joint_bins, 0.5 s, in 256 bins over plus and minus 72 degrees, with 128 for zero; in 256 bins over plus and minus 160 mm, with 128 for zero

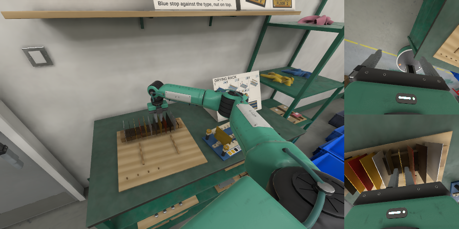R joints 78 41 -81 76 -99 88 47, 699 -303 94, 0 0 -100, -22 -98 0, 18. L joints 98 55 -86 107 97 -98 53, 553 288 263, 0 0 -100, 0 -100 0, 110. Torso joints 622. Base. Head -32 38. Camera 129 -45 625, 67 -41 -62, -53 -85 0

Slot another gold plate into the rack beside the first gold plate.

128 128 128 128 128 128 128 0 128 128 128 128 128 128 128 255 128 128 128 128 128 128
